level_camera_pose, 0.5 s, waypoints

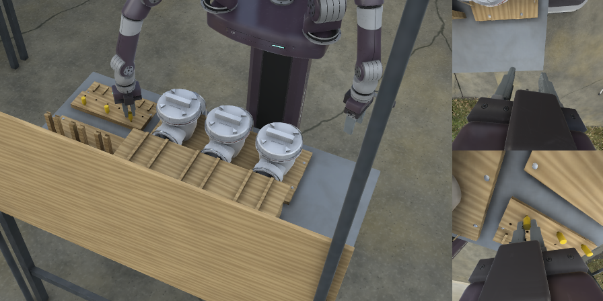R -306 1499 1472, 0 100 1, -96 0 -28, 15. L 437 1309 1252, 0 100 -1, 61 1 79, 51. Base. Camera 1559, 2 76 65, 100 -3 0
R424875618500600501404500472015 L609827563500600499561501579051 B500500500

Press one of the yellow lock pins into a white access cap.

R435839615500600501404500472000
